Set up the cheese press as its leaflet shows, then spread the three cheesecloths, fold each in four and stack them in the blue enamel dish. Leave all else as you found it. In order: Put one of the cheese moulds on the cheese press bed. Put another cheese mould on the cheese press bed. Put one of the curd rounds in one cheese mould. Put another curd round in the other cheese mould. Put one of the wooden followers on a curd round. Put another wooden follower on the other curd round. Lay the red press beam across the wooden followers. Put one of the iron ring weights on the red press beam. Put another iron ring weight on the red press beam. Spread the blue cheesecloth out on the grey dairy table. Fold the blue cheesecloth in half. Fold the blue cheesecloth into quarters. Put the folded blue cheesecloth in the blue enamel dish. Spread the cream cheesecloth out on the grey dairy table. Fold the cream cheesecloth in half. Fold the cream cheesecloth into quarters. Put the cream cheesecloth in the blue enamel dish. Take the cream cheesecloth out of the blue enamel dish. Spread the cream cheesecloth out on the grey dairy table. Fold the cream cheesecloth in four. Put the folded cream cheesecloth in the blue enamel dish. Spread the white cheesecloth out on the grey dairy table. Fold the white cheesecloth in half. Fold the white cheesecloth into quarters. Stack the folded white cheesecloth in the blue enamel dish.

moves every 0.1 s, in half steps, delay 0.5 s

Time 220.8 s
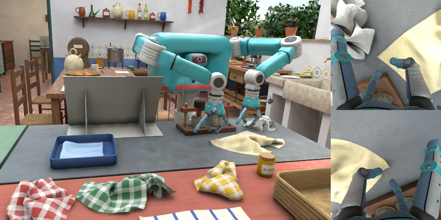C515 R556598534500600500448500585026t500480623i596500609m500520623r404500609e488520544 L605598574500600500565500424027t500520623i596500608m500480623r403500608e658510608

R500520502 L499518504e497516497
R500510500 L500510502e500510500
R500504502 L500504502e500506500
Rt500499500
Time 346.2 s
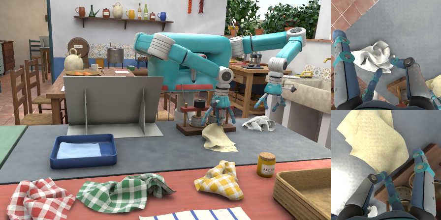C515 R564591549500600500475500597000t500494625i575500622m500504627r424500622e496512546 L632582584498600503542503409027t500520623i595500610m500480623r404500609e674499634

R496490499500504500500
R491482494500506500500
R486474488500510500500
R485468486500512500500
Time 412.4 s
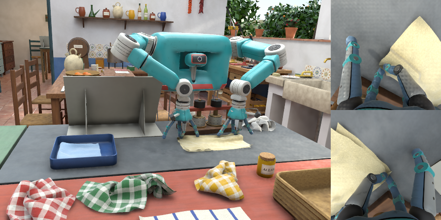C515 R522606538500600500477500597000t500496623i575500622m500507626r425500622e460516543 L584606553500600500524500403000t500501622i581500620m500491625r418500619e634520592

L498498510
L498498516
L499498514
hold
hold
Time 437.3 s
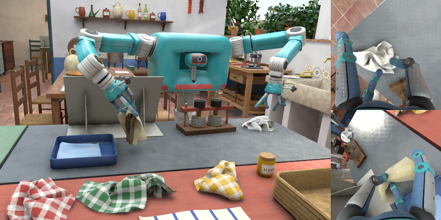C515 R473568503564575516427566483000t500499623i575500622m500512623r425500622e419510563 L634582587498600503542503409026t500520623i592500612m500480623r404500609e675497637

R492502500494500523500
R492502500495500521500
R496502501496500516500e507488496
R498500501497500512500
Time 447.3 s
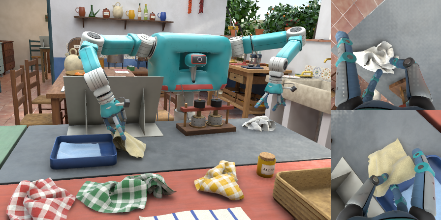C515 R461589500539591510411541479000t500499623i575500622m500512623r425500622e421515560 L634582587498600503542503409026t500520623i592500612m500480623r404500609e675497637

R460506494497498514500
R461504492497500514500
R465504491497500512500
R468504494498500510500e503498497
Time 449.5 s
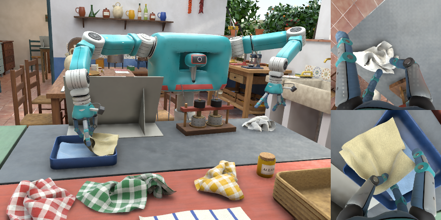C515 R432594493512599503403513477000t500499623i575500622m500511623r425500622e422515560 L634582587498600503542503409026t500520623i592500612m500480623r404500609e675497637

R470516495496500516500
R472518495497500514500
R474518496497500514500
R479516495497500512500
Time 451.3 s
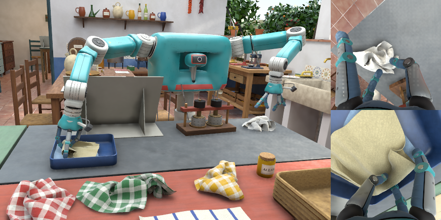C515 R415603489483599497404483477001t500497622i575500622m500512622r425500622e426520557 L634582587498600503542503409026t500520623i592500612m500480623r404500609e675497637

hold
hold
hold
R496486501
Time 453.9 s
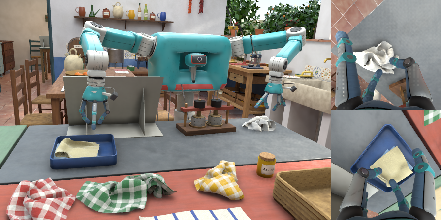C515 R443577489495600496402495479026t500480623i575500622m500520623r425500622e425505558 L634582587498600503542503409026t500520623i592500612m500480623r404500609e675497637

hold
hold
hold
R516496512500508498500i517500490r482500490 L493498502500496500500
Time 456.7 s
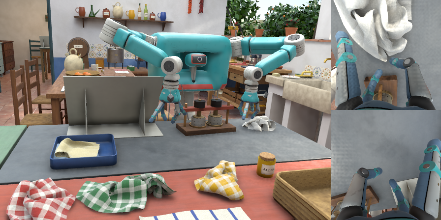C515 R509581517500600500433500574026t500480623i596500609m500520623r408500612e448501547 L608596590500600500588500452026t500520623i592500612m500480623r404500609e665508617

L497504505498486500500e499504498
L496508507500478500500
L496510507500474500500
L496512509500472500500
L496516509500470500500
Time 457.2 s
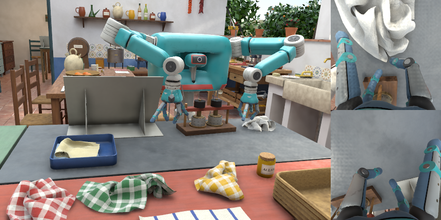C515 R509581517500600500434500575026t500480623i596500609m500520623r408500612e449501547 L607596590500600500588500453026t500520623i592500612m500480623r404500609e665509616

L498520508500474500500
L498524508500480500500e495518495
L499526506498488500500
L499526506498492500500
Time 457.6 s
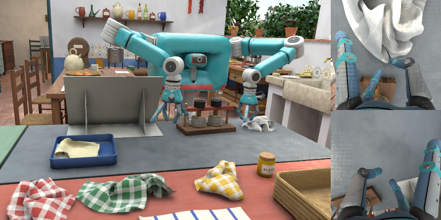C515 R509581517500600500434500575026t500480623i596500609m500520623r408500612e449501547 L607599591500600500595500468026t500520623i592500612m500480623r404500609e665511616

L499522504
L500514502500498500500
L500506502
hold
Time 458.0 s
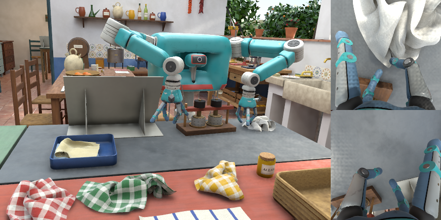C515 R509581517500600500434500575026t500480623i596500609m500520623r408500612e449501547 L606604592500600500599500486026t500520623i592500612m500480623r404500609e665515615

hold
Lt500495500m500505500
hold
Lt500495500m500505500
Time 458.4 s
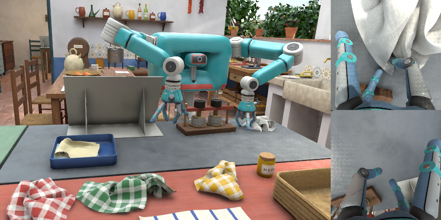C515 R509581517500600500434500575026t500480623i596500609m500520623r408500612e449501547 L606608593500600500599500489026t500520623i592500612m500480623r404500609e664518615

Lt500495500m500506500
Lt500495500m500505500
Lt500495500m500506500
Lt500495500m500506500
Lt500495500m500506500
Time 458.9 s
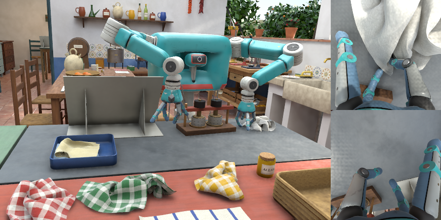C515 R509581517500600500434500575026t500480623i596500609m500520623r408500612e449501547 L606608593500600500599500488019t500516623i592500612m500483623r404500609e664518615

Lt500495500m500506500
Lt500495500m500507500
Lt500494499m500508501
Lt500493499m500509500
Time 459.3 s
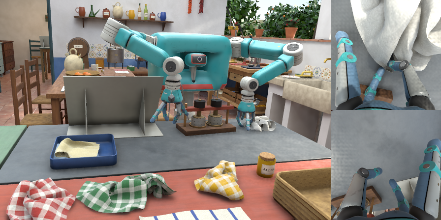C515 R509581517500600500434500575026t500480623i596500609m500520623r408500612e449501547 L606608593500600500599500488008t500510623i592500612m500489624r404500609e664518615

Lt500491495m500514494
Lt500478485i502500499m500531479r502500502
Lt500467473i499500501m500545460r505500504
Lt500465470i496500503m500548454r506500505
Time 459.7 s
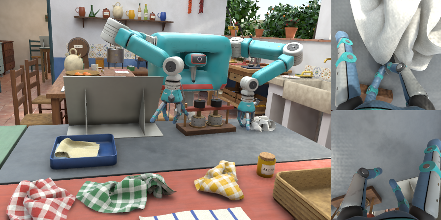C515 R509581517500600500434500575026t500480623i596500609m500520623r408500612e449501547 L606608593500600500599500488000t500507624i592500612m500493625r404500609e664518615

Li494500504r505500504
Lt500469474i494500504r505500504
Lt500470474i494500504r505500504
Li494500504r506500504
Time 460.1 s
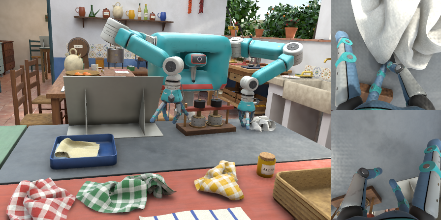C515 R509581517500600500434500575026t500480623i596500609m500520623r408500612e449501547 L606608593500600500599500488000t500508626i593500612m500496626r405500609e664518615

Li494500503r504500503
Li496500503
L498502501i497500502m500547453r502500501
L498492500i497500501r501500500
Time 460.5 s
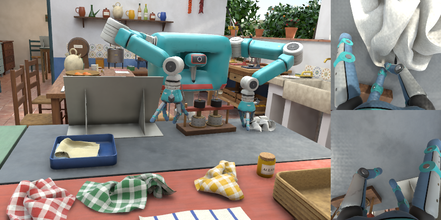C515 R509581517500600500434500575026t500480623i596500609m500520623r408500612e449501547 L606608593500600500599500488000t500504623i587500616m500497626r411500614e664518615

L499480498500502500500i501500499
L501466496500504500500i501500499r502500501
L502460492500506500500i498500501r505500503
L502462482500510500500
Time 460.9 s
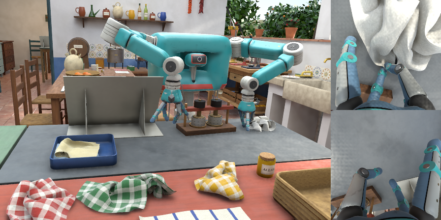C515 R509581517500600500434500575026t500480623i596500609m500520623r408500612e449501547 L606608593500600500599500488000t500504623i581500620m500497627r415500618e664518615

L505468472500514500500
L508472467500514500500e493474494
L508476467500514500500
L506480468500514500500
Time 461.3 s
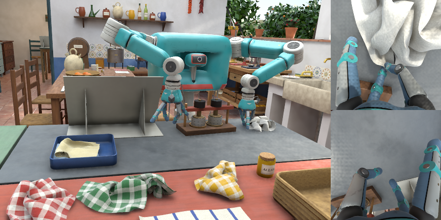C515 R509581517500600500434500575026t500480623i596500609m500520623r408500612e449501547 L606603592500600500599500486000t500503623i580500620m500497627r417500618e665514616

L505482472500512500500
L503486478500510500500
L503490486
L501494494
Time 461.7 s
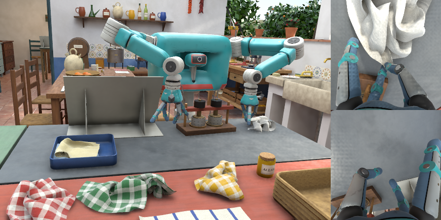C515 R509581517500600500434500575026t500480623i596500609m500520623r408500612e449501547 L608597586500600500597500477000t500503623i577500621m500497627r422500621e664509615

hold
L500496502500502500500
hold
L500498502
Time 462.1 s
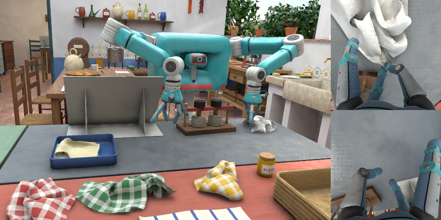C515 R509581517500600500434500575026t500480623i596500609m500520623r408500612e449501547 L609594580500600500595500469000t500503623i577500622m500497627r422500621e663507614

hold
hold
hold
L500500502
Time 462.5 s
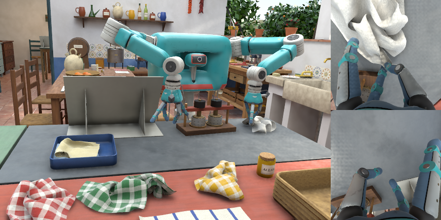C515 R509581517500600500434500575026t500480623i596500609m500520623r408500612e449501547 L609594580500600500595500468000t500503623i577500622m500497627r422500621e663507614

hold
L500498502
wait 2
L502494490
L506492475500504500500
L511490455500508500500
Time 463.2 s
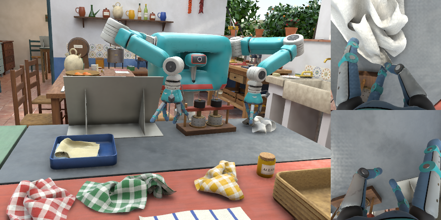C515 R509581517500600500434500575026t500480623i596500609m500520623r408500612e449501547 L609594580500600500595500468000t500503623i577500622m500497627r422500621e663508614

L515488440500510500500
L517486432498510500500
L517486430498510500500
L517484430500510500500
L517484432500510500500
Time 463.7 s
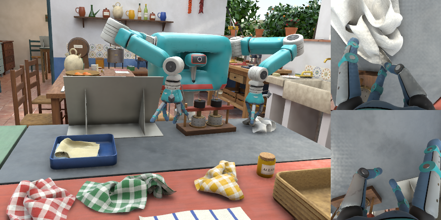C515 R509581517500600500434500575026t500480623i596500609m500520623r408500612e449501547 L610593574500600501594500466000t500503623i577500622m500497627r422500621e662508613

L515486432500512500500
L511486431500512500500
L502488433500514500500
L490490432498516500500
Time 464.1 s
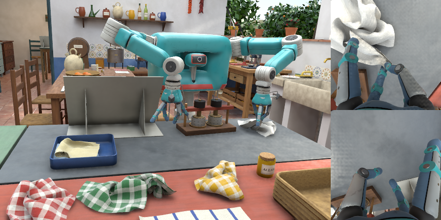C515 R509581517500600500434500575026t500480623i596500609m500520623r408500612e449501547 L614590559500600500591500459000t500503623i577500622m500497627r422500621e658509608

L472494439498518500500
L453498449498520500500
L439502462500520500500
L432504475500520500500
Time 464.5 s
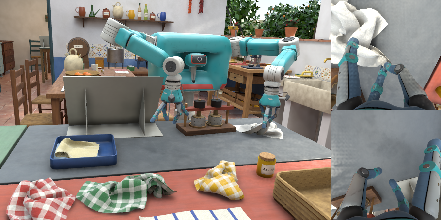C515 R509581517500600500434500575026t500480623i596500609m500520623r408500612e449501547 L616588543500600501587501450000t500503623i577500622m500497627r422500621e651511602

L430506485498520500500
L428508491498518500500
L427512494498518500500
L429514497500520500500
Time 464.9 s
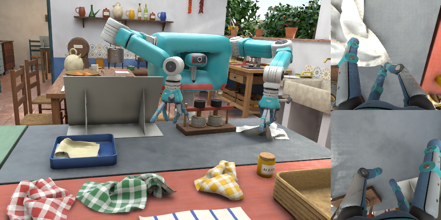C515 R509581517500600500434500575026t500480623i596500609m500520623r408500612e449501547 L607588532499600501579501439000t500503623i577500622m500497627r422500621e638515594

L430516501500518500500
L428516507500518500500
L430518509498518500500
L430518509498518500500
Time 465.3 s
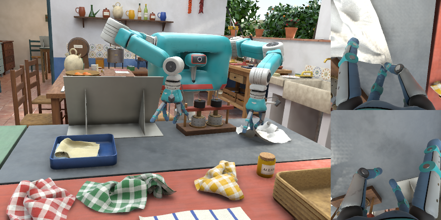C515 R509581517500600500434500575026t500480623i596500609m500520623r408500612e449501547 L591591529500600500569500428000t500503623i577500622m500497627r422500621e627518589

L434518510500516500500
L440516510500514500500
L452512509500512500500
L463508507500510500500
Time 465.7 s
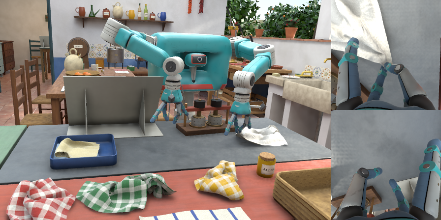C515 R509581517500600500434500575026t500480623i596500609m500520623r408500612e449501547 L576595530500600500559500419000t500503623i577500622m500497627r422500621e616521587

L479502503
hold
L500498502
hold
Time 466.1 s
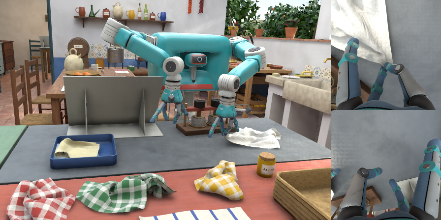C515 R509581517500600500434500575026t500480623i596500609m500520623r408500612e449501547 L563599532500600500550500413000t500503623i577500622m500497627r422500621e606524586

hold
L500496502
L498504501
L492518498
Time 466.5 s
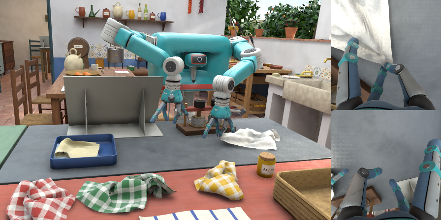C515 R509581517500600500434500575026t500480623i596500609m500520623r408500612e449501547 L561600532500600500548500412000t500503623i577500622m500497627r422500621e604525586

L489532495498502500500
L489534495496502501500
L490528498
hold
hold
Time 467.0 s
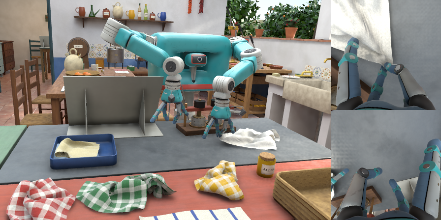C515 R509581517500600500434500575026t500480623i596500609m500520623r408500612e449501547 L560602532500600500548500412000t500503623i577500622m500497627r422500621e602527587

hold
hold
Lt500471475m500546454r499500499
Lt500482485i505500497m500533474r494500497
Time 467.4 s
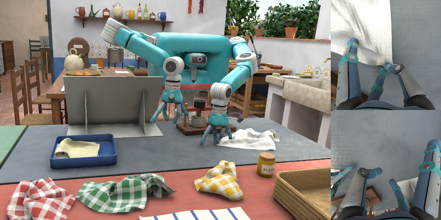C515 R509581517500600500434500575026t500480623i596500609m500520623r408500612e449501547 L558608531499600498548499412000t500503623i577500622m500497627r422500621e598531588

Lt500502496i511500493m500510489r487500492
Lt500514499i516500489m500485496r487500491
Lt500518501i513500491m500480497r491500493
Lt500518502i509500494m500479496
Lt500508501i505500496m500488500r496500496
Lt500501501i503500497m500497501r496500497
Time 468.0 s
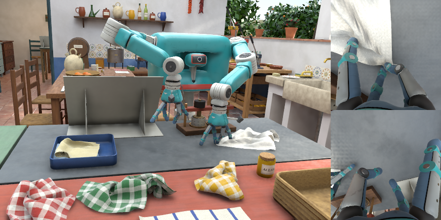C515 R509581517500600500434500575026t500480623i596500609m500520623r408500612e449501547 L558608531499600498548499412000t500504622i581500619m500497626r416500618e598531588

hold
Lt500498500i503500497r496500497
Li503500497r497500497
Lr497500497
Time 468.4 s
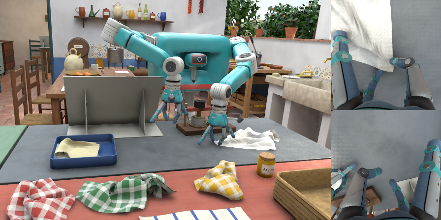C515 R509581517500600500434500575026t500480623i596500609m500520623r408500612e449501547 L558608531499600498548499412030t500523623i595500610m500479621r410500614e598531588

Lr497500497
hold
L500498502r497500497
L500494502r497500497
L501478502500498500500
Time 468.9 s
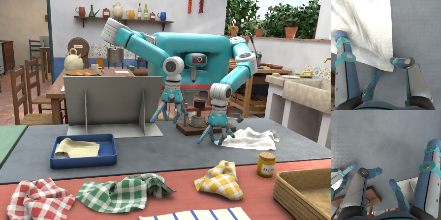C515 R509581517500600500434500575026t500480623i596500609m500520623r408500612e449501547 L558608531499600498548499412027t500520623i593500612m500479623r407500612e598531588

L505456503502498499500
L514440510502498499500
L526436521502496500500
L548448532502490500500
R505498503 L562466540500486500500
R520500509 L567476545500486500500e589464514
R540500514500498500500 L567480547502488500500e580466518
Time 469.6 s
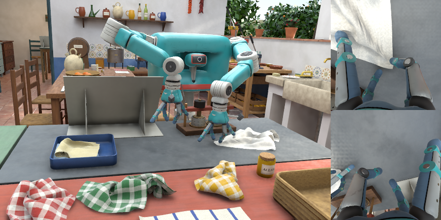C515 R509581517500600500434500575026t500480623i596500609m500520623r408500612e449501547 L559602531500600499548499412027t500520623i593500612m500479623r408500612e602526587

R562502517 L565480547502488500500
R577506523500498500500 L565482547500488500500
R582510526500496500500 L564488551500488500500
R583514524500496500500 L560492556500488500500
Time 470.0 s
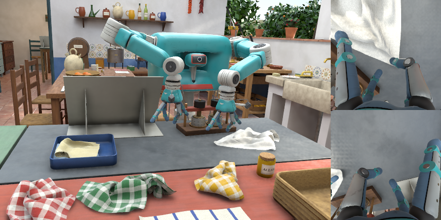C515 R510582517500600500434500575026t500480623i596500609m500520623r408500612e450501546 L570593538500600499555499416027t500520623i593500612m500479623r408500612e621516588

R581520524500496500500 L557498561500486500500
R578526525 L555504563502484500500
R576532525499496498500 L550508564502484500500
R572534524 L548508565500486498500
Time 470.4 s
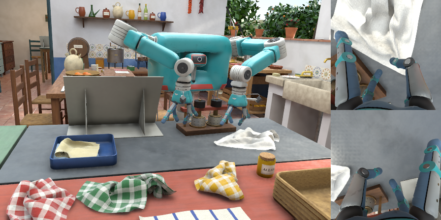C515 R524583521500600500432500574026t500480623i596500609m500520623r408500612e463503544 L584589548500600500562500422027t500520623i593500612m500479623r408500612e638510594

R567532523500498500500 L542508562500488498500
R557530520500498500500 L538508555500488500500
R543524517 L531506543500490500500
R530514512498498500500 L520504530500492500500
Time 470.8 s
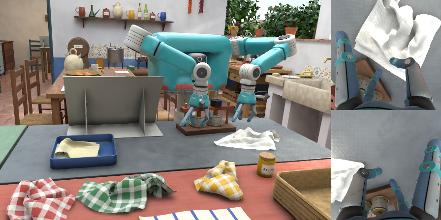C515 R542588526500600501431499572026t500480623i596500609m500520623r408500612e478509543 L597590561499600500571500429027t500520623i593500612m500479623r408500612e651508602

R515504506 L509500515
hold
hold
hold
